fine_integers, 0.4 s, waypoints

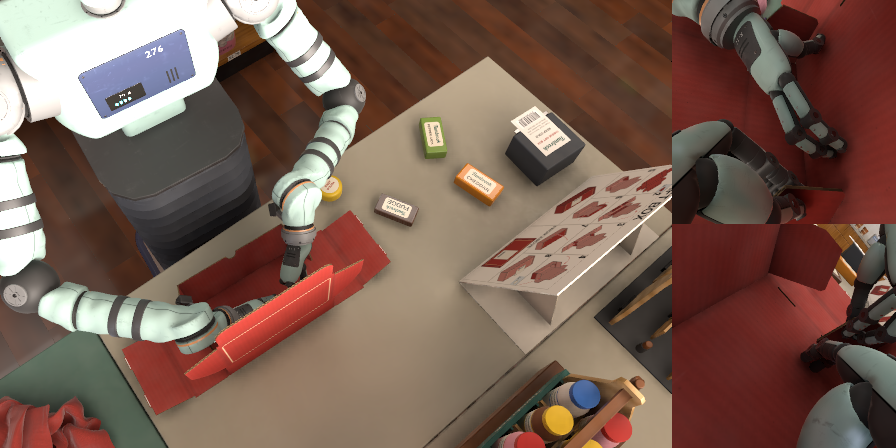R 468 -35 -3, 1 2 -100, 2 100 3, 81, tips 12 -32 88, 18 110 90, 4 111 90. L 480 77 50, 36 15 -92, -56 82 -9, 0, tips 10 -33 104, 18 -41 105, 5 -43 104. Base. Camera 830 -91 1123, -36 25 -90, 55 83 1
46811,-3467,-307,371,31295,390,8060,1223,-3159,8817,1830,10994,8954,371,11118,9029,47977,7686,4964,-8290,26083,510,0,1036,-3347,10354,1784,-4147,10530,539,-4305,10378,0,0,0

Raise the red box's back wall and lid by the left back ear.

46854,-3703,-1613,495,31403,120,8060,1145,-2367,9442,1839,10990,8956,71,9218,9929,48061,7669,4262,-8400,26193,590,0,2189,-7049,7850,1385,-1231,8625,405,-3202,9787,0,1,0
